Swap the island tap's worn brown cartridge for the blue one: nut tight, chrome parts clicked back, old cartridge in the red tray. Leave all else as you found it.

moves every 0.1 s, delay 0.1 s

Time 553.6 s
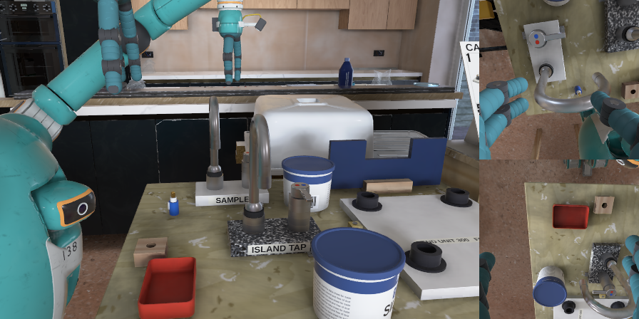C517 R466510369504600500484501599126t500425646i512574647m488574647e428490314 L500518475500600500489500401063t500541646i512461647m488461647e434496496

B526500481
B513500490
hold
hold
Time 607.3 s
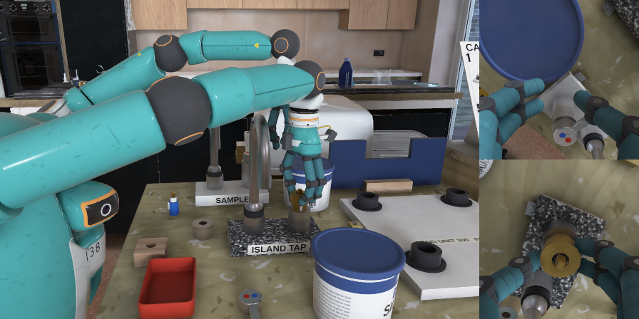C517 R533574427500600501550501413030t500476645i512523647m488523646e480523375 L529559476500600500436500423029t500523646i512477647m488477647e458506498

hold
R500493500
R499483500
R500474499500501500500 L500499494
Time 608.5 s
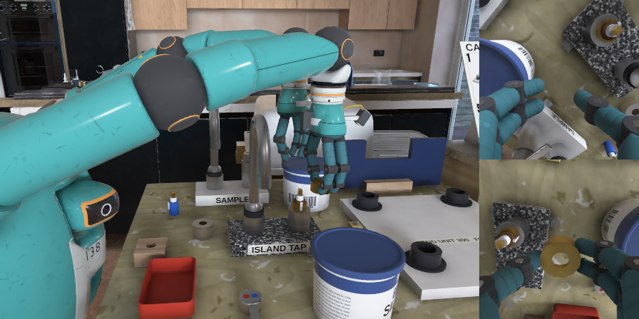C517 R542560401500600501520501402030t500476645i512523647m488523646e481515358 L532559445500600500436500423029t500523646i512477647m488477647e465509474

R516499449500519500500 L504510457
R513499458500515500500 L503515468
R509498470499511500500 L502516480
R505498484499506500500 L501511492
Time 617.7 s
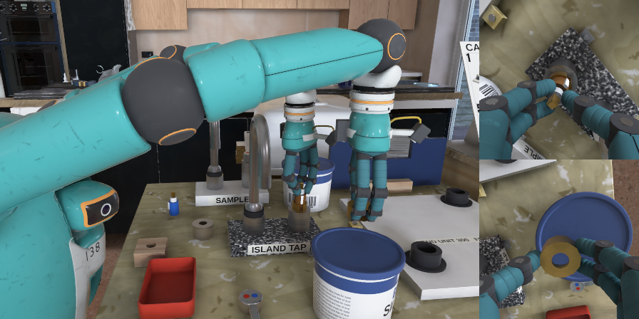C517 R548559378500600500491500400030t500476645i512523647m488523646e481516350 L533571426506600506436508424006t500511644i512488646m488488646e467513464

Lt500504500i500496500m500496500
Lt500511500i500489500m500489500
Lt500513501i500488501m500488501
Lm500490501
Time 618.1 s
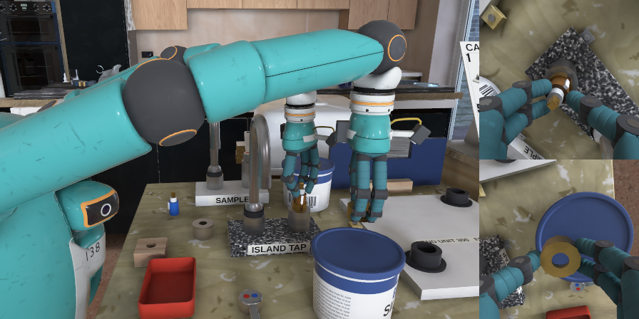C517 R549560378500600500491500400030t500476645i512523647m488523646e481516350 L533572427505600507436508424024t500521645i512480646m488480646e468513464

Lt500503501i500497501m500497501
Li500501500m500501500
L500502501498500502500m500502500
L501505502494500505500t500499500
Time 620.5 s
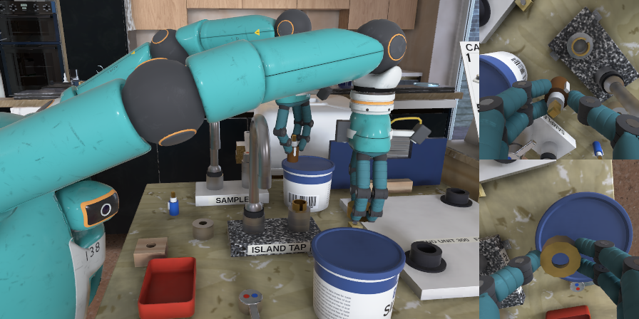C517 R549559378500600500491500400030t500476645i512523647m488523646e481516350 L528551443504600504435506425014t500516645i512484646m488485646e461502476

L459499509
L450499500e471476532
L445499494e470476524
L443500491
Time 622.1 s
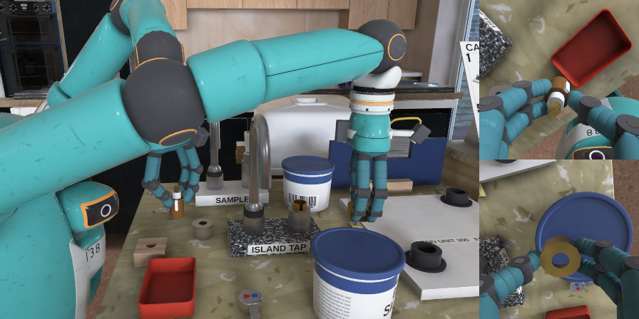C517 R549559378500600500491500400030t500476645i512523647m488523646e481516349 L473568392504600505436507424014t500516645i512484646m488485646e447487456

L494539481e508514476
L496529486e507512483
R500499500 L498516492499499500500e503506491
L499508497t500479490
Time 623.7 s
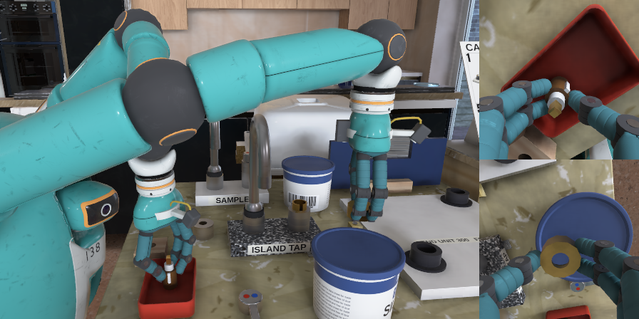C517 R549559378500600500491500400030t500476645i512523647m488523646e481516350 L471592385505600506436508423015t500517645i512484646m488485646e452495444

Lt500503500i500497500m500497500
Lt500503500i500496500m500496500
Lt500503500
Lm500497500
L500498500
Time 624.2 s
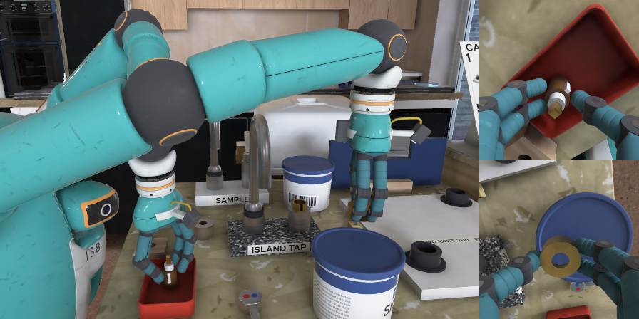C517 R549559378500600500491500400030t500476645i512523647m488523646e481516350 L471592385505600506436508423024t500521645i512479647m488480646e452495444

L500489500t500501500i500499500
L500479501t500501500
L499470502m500499500e490486508
L496467504500498500500t500503500i500497500m500497500
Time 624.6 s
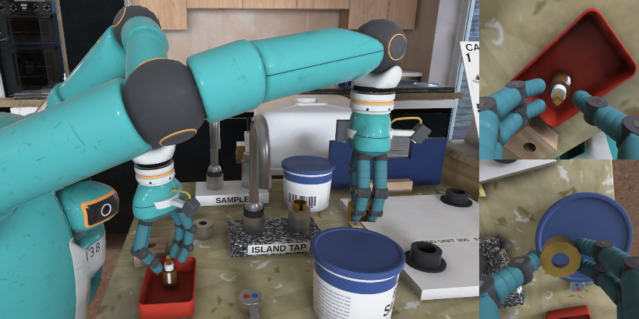C517 R549559378500600500491500400030t500476645i512523647m488523646e481516350 L471586385505600506436508423026t500522645i512478647m488479646e451494445

L488475513500494500500
L480488524499491500500
L472496533498487500500
L466498540498484500500t500501500
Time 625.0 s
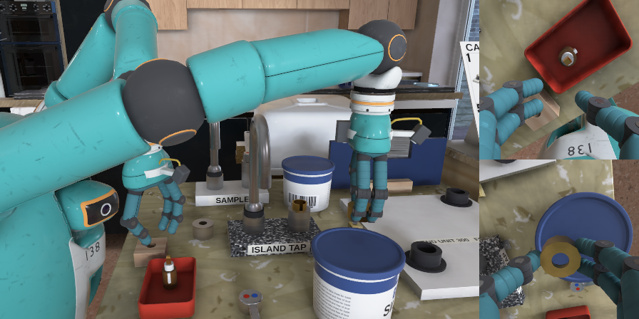C517 R549559378500600500491500400030t500476645i512523647m488523646e481516350 L463577395505600505447507415032t500525645i512476647m488476646e443483456

L463499544499483501500e482482540
L464500546499482501500e490492545
L477501536499486501500e494497537
L492500517500493501500e498499519
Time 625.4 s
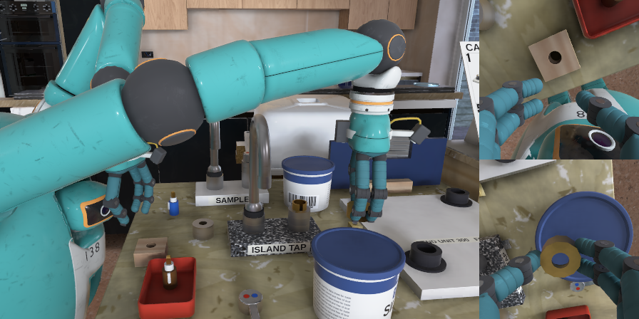C517 R549559378500600500491500400030t500476645i512523647m488523646e481516349 L449577413504600503469504405033t500526645i512476647m488476646e437478473

Le500500502
hold
hold
hold
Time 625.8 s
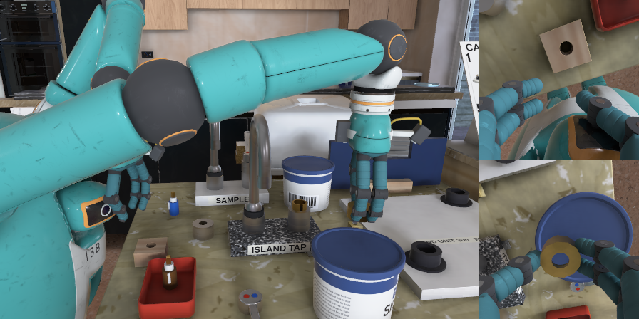C517 R549559378500600500491500400030t500476645i512523647m488523646e481516349 L449577414503600504471505404033t500526645i512476647m488476646e437478474

L500500502
Rt500517494i500484494
hold
hold
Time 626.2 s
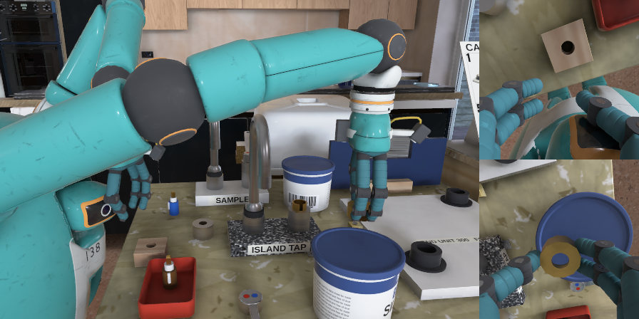C517 R549559378500600500491500400030t500476645i512523646m488523646e481516349 L449577414503600504471505404033t500526645i512476647m488476646e437478474

L500500502500499500500
Rt500519493i500484494m500485495
Rt500520493i500483494m500484495
hold
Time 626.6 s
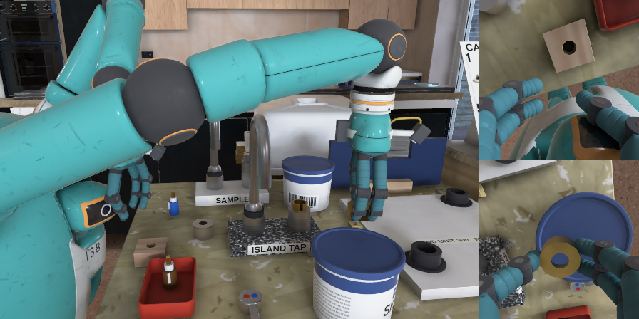C517 R549559378500600500491500400030t500476645i512523646m488523646e481516349 L449577415503600504472505404033t500526645i512476647m488476646e437478475

hold
L508499507499502500500
L517499516498505501500
L526499527498510502500
L530499536498516502500
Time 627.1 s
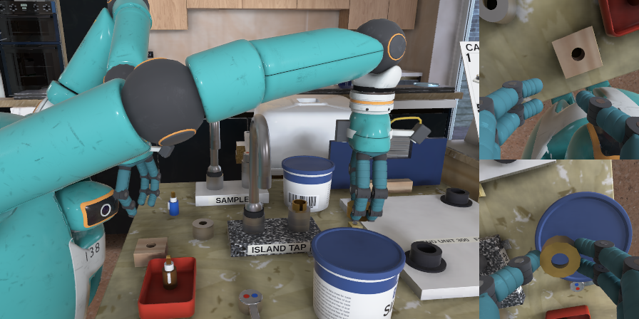C517 R548559378500600500491500400030t500476645i512523646m488523646e481516349 L453576419502600502466502406033t500526645i512476647m488476646e439480480

L524500542499529501500e504522550
L513502545500541500500e498523551
L503503545500548500500e492523549
L499504545500552500500e488526549
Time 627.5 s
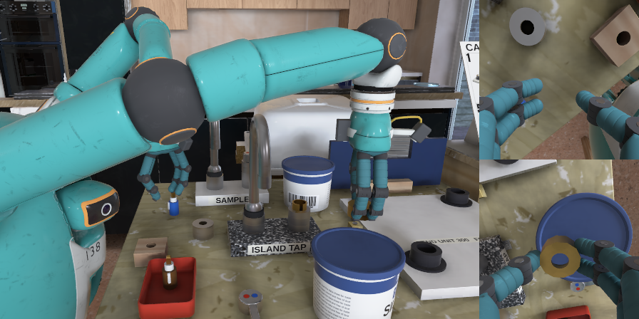C517 R549559378500600500491500400030t500476645i512523646m488523646e481516350 L462577440500600499420499440033t500526645i512476647m488476646e440492506

L499504543500552499500e484525544
L498503540501548499500e481522538
L498502531501538500500e484517527
L499502521501527500500
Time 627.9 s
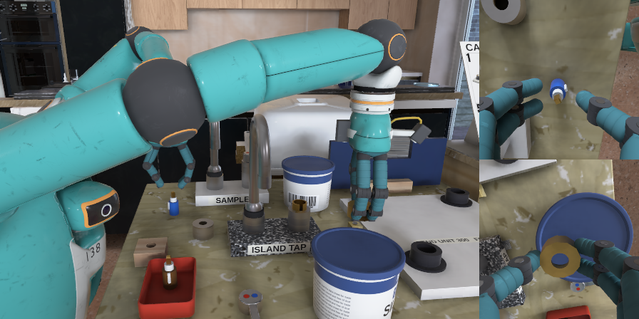C517 R549559378500600500491500400030t500476645i512523646m488523646e481516350 L461578457500600499400500505033t500526645i512476647m488476646e432502523

L500502510501514500500
L500501503500505500500
L500500500500501500500
hold
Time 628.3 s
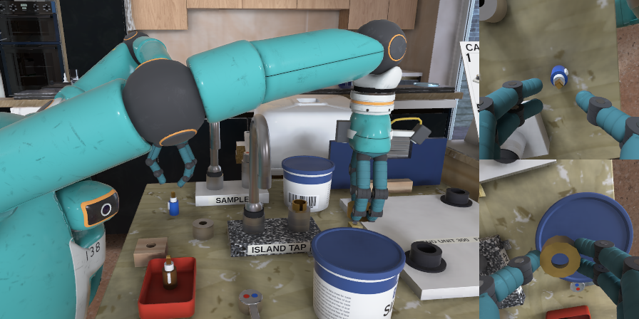C517 R549559378500600500491500400030t500476645i512523646m488523646e481516350 L461579459500600500402500518033t500526645i512476647m488476646e430504526

L500501500500501500500t500497500i500502500m500502500
L499508500500506497500t500495499i500505499m500503500
L498517500499511495500t500498500i500502500m500502500
L498522501499510496500t500494498i500505498m500504499
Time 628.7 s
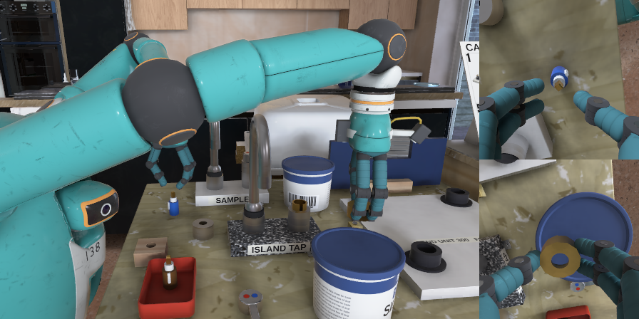C517 R549559378500600500491500400030t500476645i512523646m488523646e481516350 L460582459503600499404504527027t500522645i512479646m488478646e431505527

L499524501499506498500t500501501i500499501m500500501
L500523500i500499501m500499501
L500519499t500499501i500502501m500502501e508504497
L500511500t500496500i500505500m500505500
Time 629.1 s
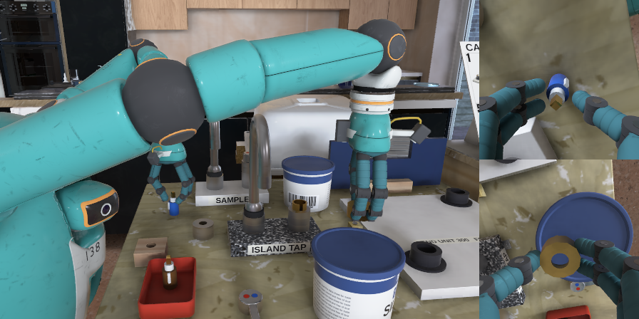C517 R549559378500600500491500400030t500476645i512523646m488523646e481516350 L460591460505600498405505532027t500522645i512478647m488478647e433509528

L500504500t500495500i500506500m500505500
Lt500495500i500505500m500505500
Lt500492498i500506498m500506498
Lt500483493i500513495m500513495
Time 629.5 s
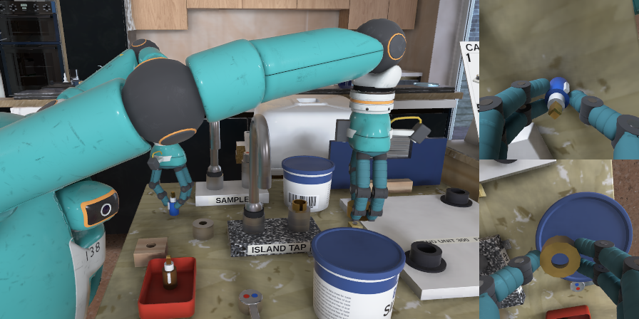C517 R549559378500600500491500400030t500476645i512523646m488523646e481516350 L460593460505600498405506532017t500517646i512483647m488484647e434509527

L500499500t500480490i500517493m500516493
L500490500t500484492i500514494m500513495
L500478500t500484493
L502464500500498499500t500485494i500514495
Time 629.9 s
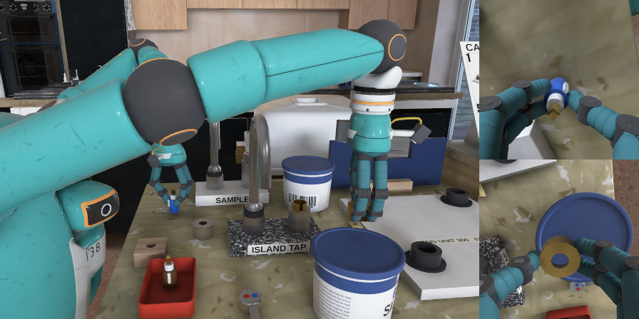C517 R549559378500600500491500400030t500476645i512523646m488523646e481516350 L460588460505600498405506532014t500516645i512484646m488485646e432508527

L504455500500496500500e484485499
L507448499500493501500m500512496e486482495
L509444498501491500500t500485494i500513495e489483493
L510442498501490500500m500511496e493485490
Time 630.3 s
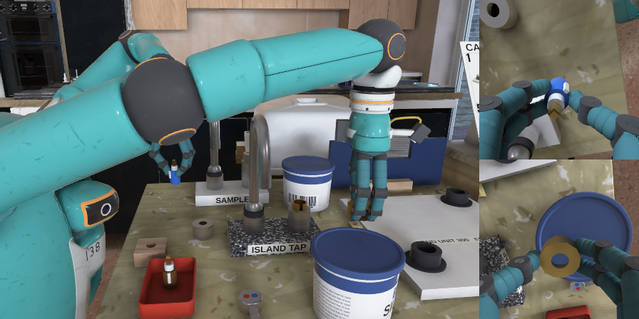C517 R549559378500600500491500400030t500476645i512523646m488523646e481516350 L463569459506600498403506524014t500516645i512484646m488485646e427502527

L511442499500490501500t500486494e495484489
L511442499500490501500i500512496e496482486
L510442498500489500500
L510443498500489500500t500487495m500510497
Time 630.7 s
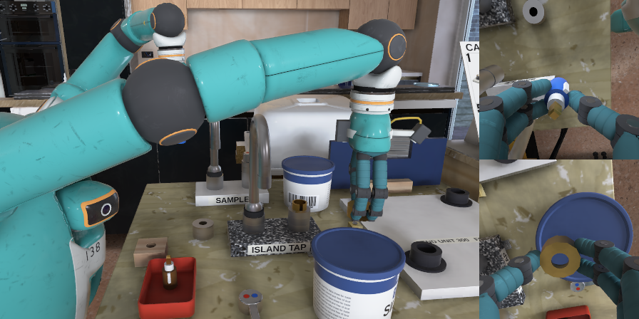C517 R549559378500600500491500400030t500476645i512523646m488523646e481516350 L468541459505600499400505506014t500516645i512484646m488485646e424493521

L512444499500490500500
L519447498501489500500e507481473
L529453496501488500500i500511496e512481467
L542467494500487500500e523488464
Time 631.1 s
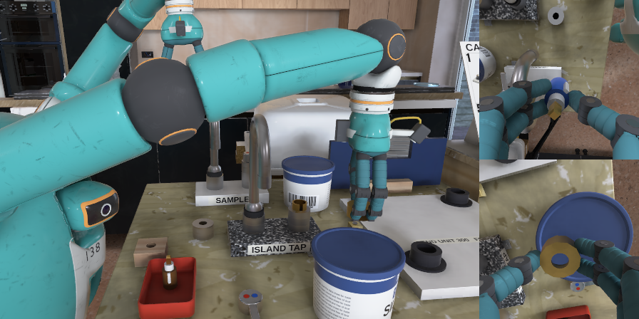C517 R549559378500600500491500400030t500476645i512523646m488523646e481516350 L476517458505600500401505490014t500516645i512484647m488485647e428486510

L552482493500488500500t500488495i500510496m500509496e530495462
L558496490501488500500m500509497e535501458
L557500484501489499500t500489496e535503453
L549501479500490499500
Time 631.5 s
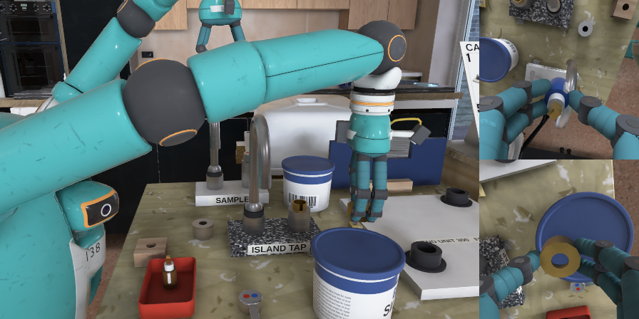C517 R549560378500600500491500400030t500476645i512523646m488523646e482516349 L496512454504600501404504474015t500516645i512484646m488485646e438485497

L541501477500491499500
L534502478501493499500
L524504482501495499500
L517506487500495499500
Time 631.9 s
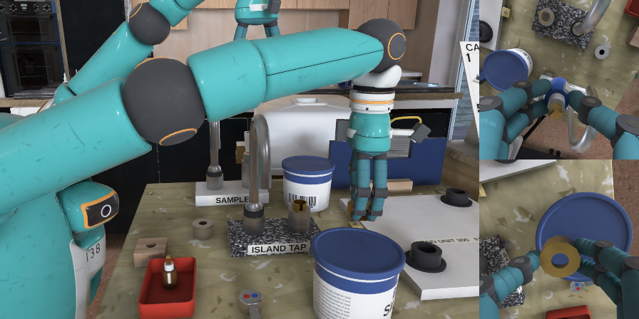C517 R549559378500600500491500400030t500476645i512523646m488523646e482516349 L513513444504600502407504463015t500516645i512484646m488485646e451489474

L514505489500496499500
L513507490500496500500e510512466
L512506490500496500500e505514464
L507502492500498499500e503510473
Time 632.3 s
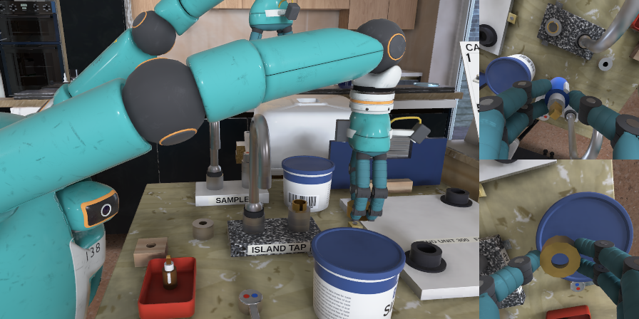C517 R549559378500600500491500400030t500476645i512523646m488523646e481516349 L519515439504600502410505456015t500516645i512484646m488485646e456496457

L503501496
L500498500500500499500
L500500501
Li500509497m500508497
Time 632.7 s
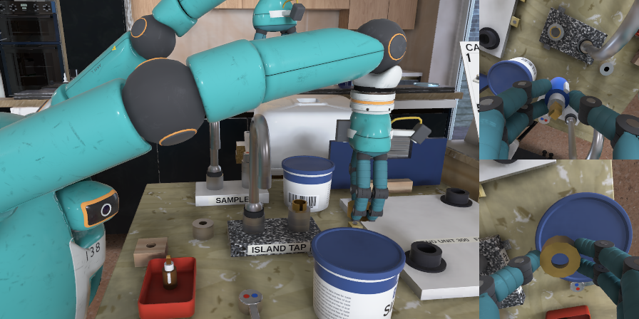C517 R549559378500600500491500400030t500476645i512523646m488523646e481516350 L520515438505600502411506456015t500517645i512484646m488485646e456497455

L503506497500499500500
L514525488500494500500
L522543482500489500500
L519546485500490500500
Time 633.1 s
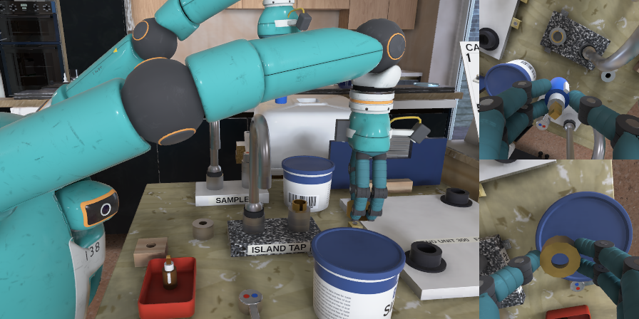C517 R548559378500600500491500400030t500476645i512523646m488523646e481516350 L525526433505600503415505448015t500516645i512484646m488485646e460502453

L511539491500492500500
L506537494500493499500e499494511
L507545492500492499500e501500507
L509552491500490499500e506506505
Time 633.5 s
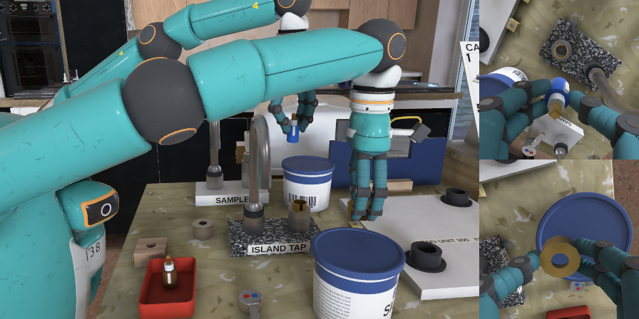C517 R548559378500600500491500400030t500476645i512523646m488523646e481516350 L529541430505600504420506440015t500516645i512484646m488485646e460501456

Ri500484495 L510554492500490500500e511514506
L509550493500492500500e512518505
L505537495499496499500e507511504
L501523498e502503503
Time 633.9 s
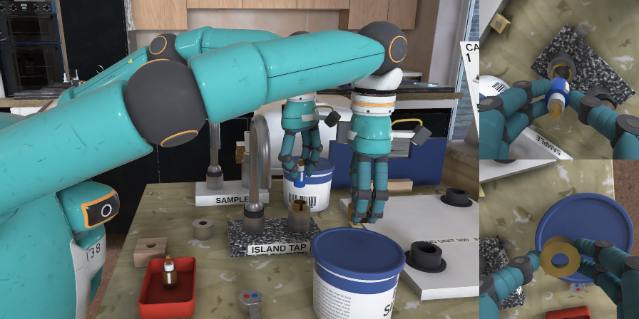C517 R549559378500600500491500400030t500476645i512523646m488523646e482516349 L533564427504600505429506430015t500516645i512484646m488485646e464507458

L499513500
L500506500
hold
hold
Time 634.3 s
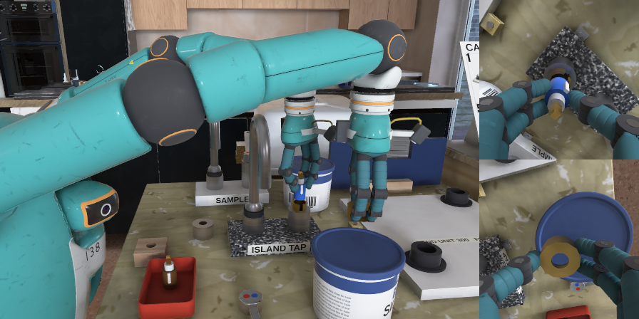C517 R549559378500600500491500400030t500476645i512523646m488523646e481516350 L533569427505600504429506430015t500516645i512484646m488485646e464508459

hold
hold
L500505500
L500510500500501501500
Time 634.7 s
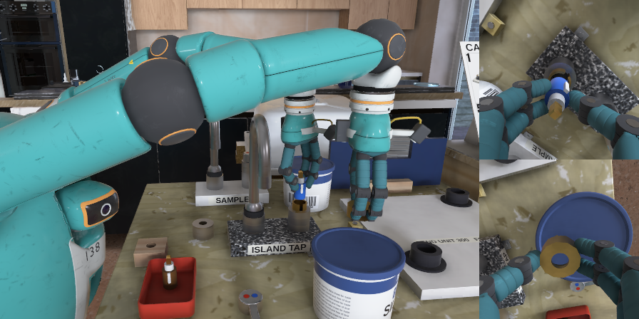C517 R549559378500600500491500400030t500476645i512523646m488523646e481516350 L533568427505600504429506430015t500516645i512484646m488485646e464507459

L500511500
L500509500
L500506500
hold
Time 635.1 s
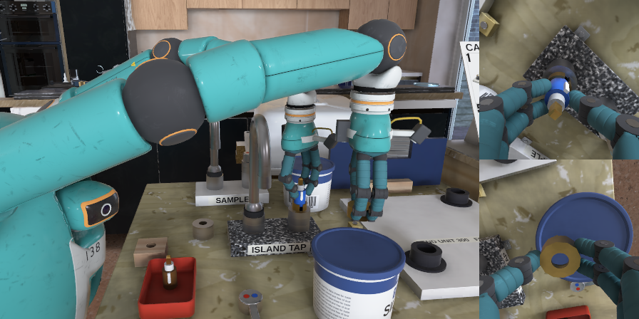C517 R549559378500600500491500400030t500476645i512523646m488523646e481516350 L533573427504600504429506430015t500516645i512484646m488485646e465509460

L500501500
hold
L500501500
L500505500
L500509500
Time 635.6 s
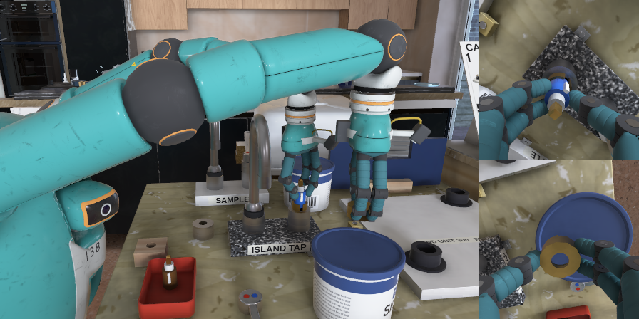C517 R549559378500600500491500400030t500476645i512523646m488523646e481516350 L533574427504600504429506430015t500516645i512484646m488485646e465509460

L500511500
L500510500
L500507500
L500506500t500491496i500507498m500506498
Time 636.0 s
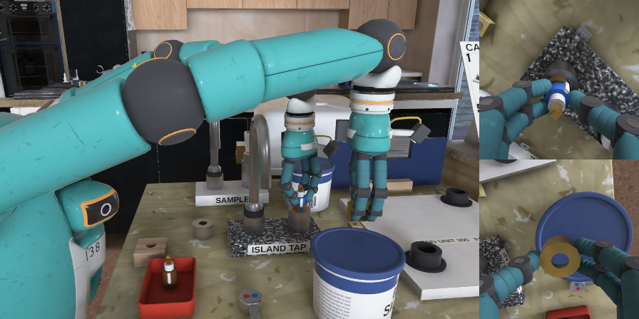C517 R548559378500600500491500400030t500476645i512523646m488523646e481516350 L533576427505600504429506430015t500517645i512485646m488485646e466510460

L500503500t500497499i500502500m500502500
L500500500t500501500i500499500m500499500
L499492500501500499500t500502500i500498500m500498500
L499486500502500498500t500496499i500502500m500501500
